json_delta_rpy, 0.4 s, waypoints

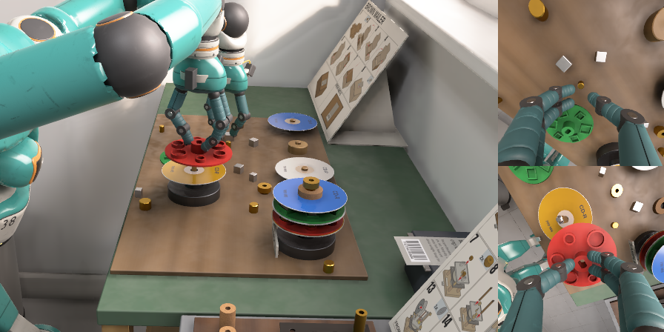R 432 88 154, -1 0 -100, 97 -23 -1, 18, tips 0 -18 145, 12 17 146, -12 18 146. L 454 381 61, 0 0 -100, 80 -60 0, 18, tips 0 19 146, 12 -17 147, -12 -17 147. Base. Camera 571 -882 567, -5 90 -43, 100 7 5

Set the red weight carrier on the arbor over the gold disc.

{"right": {"position": {"x": -16.4, "y": 63.5, "z": 13.2}, "rotation": {"roll": -0.2, "pitch": 0.1, "yaw": -8.1}, "grip": 0.03, "thumb": {"thumb_x": 0.0, "thumb_y": 13.0, "thumb_z": -5.0}, "index": {"index_x": 0.0, "index_y": -9.4, "index_z": -3.1}, "middle": {"middle_x": 0.0, "middle_y": -11.1, "middle_z": -3.8}}, "left": {"position": {"x": -0.1, "y": 0.3, "z": -0.3}, "grip": 0.14, "thumb": {"thumb_x": 0.0, "thumb_y": -0.1, "thumb_z": 0.1}, "index": {"index_x": 0.0, "index_y": -0.3, "index_z": 0.2}, "middle": {"middle_x": 0.0, "middle_y": 0.2, "middle_z": 0.3}}, "base": {"forward": -0.1, "left": 0.1, "turn_left": 0.0}}
